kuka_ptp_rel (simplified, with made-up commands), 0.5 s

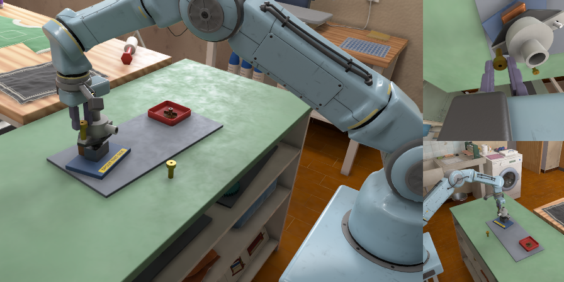R joints -19 57 -14 63 -8 73 -12, 704 146 137, 0 0 -100, -6 -100 0, 21. Torso joints 479. Base. Camera 72 658 586, 43 -74 -52, -84 -54 9

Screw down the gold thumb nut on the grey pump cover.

PTP_REL {A1 -4.84, A2 3.05, A3 -13.64, A4 -2.42, A5 11.36, A6 4.45, A7 48.93}
GRIP(15.8)
